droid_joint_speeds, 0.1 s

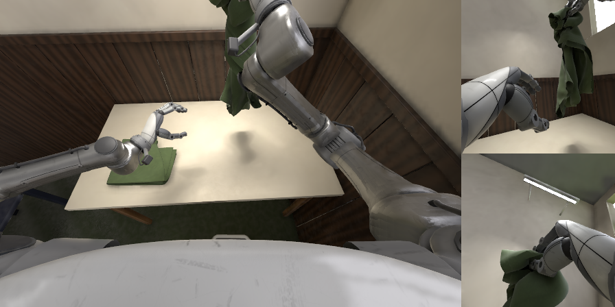R joints 51 22 -36 122 -28 -57 57, 645 -2 681, 92 33 -21, 20 7 98, 6, tips 15 31 135, 26 53 135, 7 55 137, -12 51 131. L joints 20 72 -46 135 138 30 -44, 547 180 314, 51 -70 -50, -73 -3 -69, 69, tips 12 -8 134, 25 -93 136, 6 -93 135, -11 -94 131. Torso joints 858. Base. Camera 125 3 763, 54 0 -84, 1 -100 0

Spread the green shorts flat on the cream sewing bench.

[0.09, -0.13, -0.01, -0.21, -0.11, -0.03, 0.00, 1.00, 0.000, 0.000, 0.000, 0.000, 0.000, 0.000, 0.000, 0.000, 0.000, 0.000, 0.000, 0.000, -0.02, -0.28, 0.00, 0.12, 0.27, 0.52, -0.04, 0.34, 0.000, 0.000, 0.000, 0.000, 0.000, 0.000, 0.000, 0.000, 0.000, 0.000, 0.000, 0.000, 0.001, 0.000, 0.000, 0.00]
